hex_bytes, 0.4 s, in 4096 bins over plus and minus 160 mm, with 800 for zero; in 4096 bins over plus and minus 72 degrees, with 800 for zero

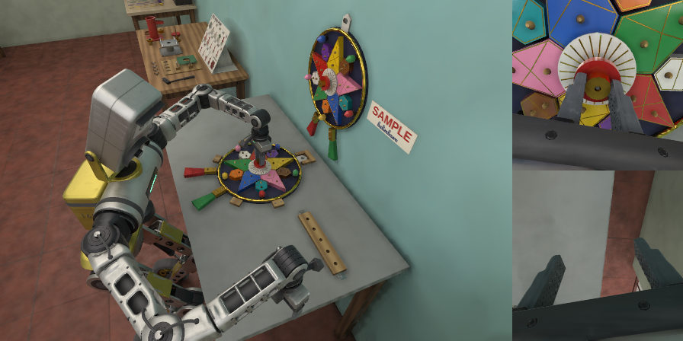R 74 801 313, 0 100 0, 62 0 -78, 80. L 13 834 914, 0 100 0, -47 0 88, 27. Base. Camera 900, 0 70 71, 100 0 0

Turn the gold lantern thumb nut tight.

8008008008008008004518008008008008008C8D3D800800800
